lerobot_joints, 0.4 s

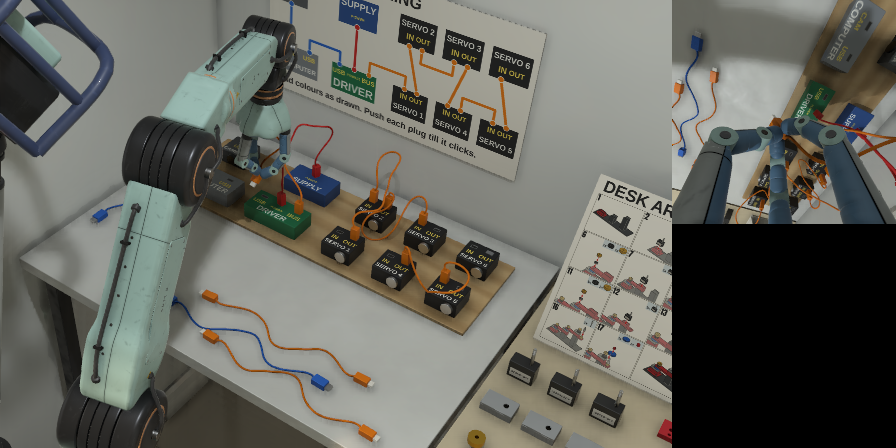R joints -16 10 73 -1 85 21, 488 131 174, -2 4 -100, 99 -10 -3, 7, tips 0 -10 139, 12 -2 144, -11 -3 144. Torso joints 56. Base. Camera -564 -673 1152, 66 40 -64, 56 -83 5
{"j1.pos": -16.1, "j2.pos": 10.0, "j3.pos": 73.1, "j4.pos": -1.3, "j5.pos": 84.5, "j6.pos": 21.4, "grip.pos": 5, "thumb_x.pos": 0.0, "thumb_y.pos": -10.0, "thumb_z.pos": 139.1, "index_x.pos": 12.2, "index_y.pos": -2.2, "index_z.pos": 143.5, "middle_x.pos": -11.0, "middle_y.pos": -3.2, "middle_z.pos": 143.6, "t1.pos": 56.0, "forward.pos": 0.0, "left.pos": 0.0, "turn_left.pos": 0.0}

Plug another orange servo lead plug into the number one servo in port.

{"j1.pos": -8.2, "j2.pos": 2.1, "j3.pos": 86.1, "j4.pos": -3.0, "j5.pos": 62.0, "j6.pos": 10.6, "grip.pos": 9, "thumb_x.pos": 0.0, "thumb_y.pos": -1.9, "thumb_z.pos": 134.2, "index_x.pos": -17.4, "index_y.pos": -8.4, "index_z.pos": 122.9, "middle_x.pos": 19.2, "middle_y.pos": -9.6, "middle_z.pos": 122.0, "t1.pos": 56.0, "forward.pos": -0.1, "left.pos": 0.1, "turn_left.pos": 0.0}
